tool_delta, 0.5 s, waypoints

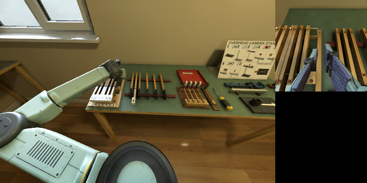R -115 416 549, 2 70 71, 100 1 -4, 16. Camera 517, 0 73 69, 100 0 0

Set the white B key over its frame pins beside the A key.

R487596513499499501500
